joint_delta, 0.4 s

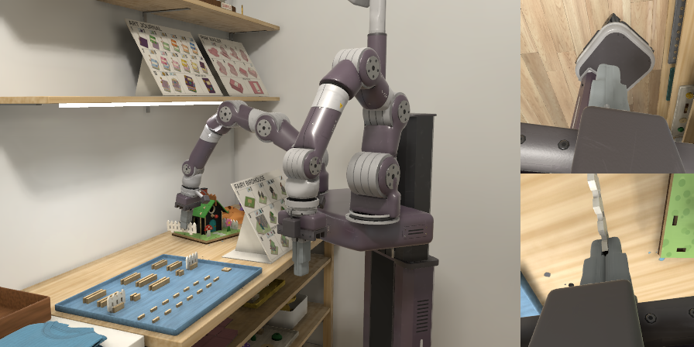R joints 55 54 9 81 -1 24 -2, 362 -616 87, 12 -18 -98, -78 -63 2, 4. L joints 25 -19 59 104 0 35 3, 300 299 193, 0 0 -100, 48 -88 0, 0. Torso joints 746. Base. Camera 744 1283 550, -33 -93 -14, -94 34 -1

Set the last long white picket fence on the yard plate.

R541523490464499510519496 L500500500500500500500500
